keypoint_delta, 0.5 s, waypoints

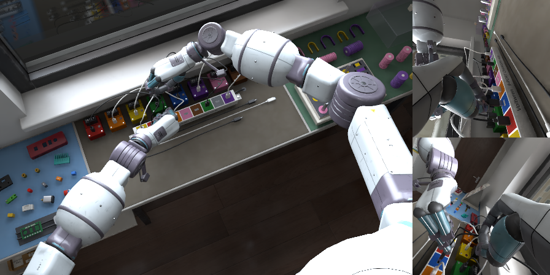R -161 1143 610, -43 88 -18, -82 -47 -34, 0, tips 24 51 134, 28 67 136, 9 56 79. L -149 1209 555, -16 65 74, -90 22 -38, 0, tips 22 -46 154, 25 -65 155, 9 -55 79. Base. Camera 1299, 0 93 37, 100 0 0

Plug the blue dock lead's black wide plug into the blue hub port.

R500510500500500500500500500t501511494i502489494m500500500 L500510500495501499503499503t500490497i502508498m500500501 B500500500
